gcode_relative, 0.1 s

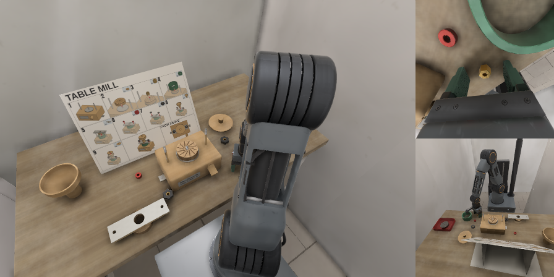R 287 -192 22, 0 0 -100, -65 -76 0, 68. Base. Camera 7 127 662, 56 -33 -76, -51 -86 0

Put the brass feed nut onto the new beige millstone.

G91 G1 X-0.1 Y0.0 Z-0.4 A0.1 B0.1 C0.0 S34.4
